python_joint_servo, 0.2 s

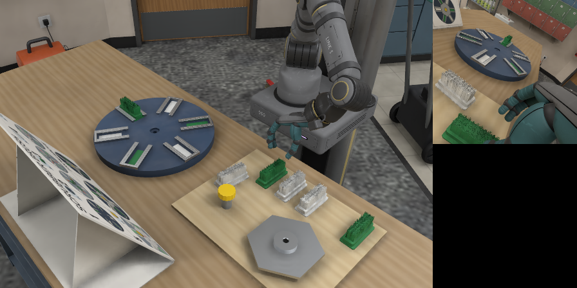R joints -31 24 21 95 -41 89 161, 405 206 89, 30 -1 -96, -4 -100 0, 38, tips 13 14 104, 18 65 105, 3 64 105. Torso joints 489. Base. Camera 1036 654 726, -53 -56 -63, -73 69 0
arm.servo_j([-0.546, 0.414, 0.359, 1.662, -0.717, 1.554, 2.804])
arm.gripper.move(0.038)
arm.move_thumb(0.013, 0.014, 0.104)
arm.move_index(0.018, 0.065, 0.105)
arm.move_middle(0.003, 0.064, 0.105)
torso.move(0.489)
base.move(0.000, 0.000, 0.000)

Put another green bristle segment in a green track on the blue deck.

arm.servo_j([-0.540, 0.446, 0.349, 1.661, -0.739, 1.519, 2.802])
arm.move_thumb(0.012, 0.013, 0.104)
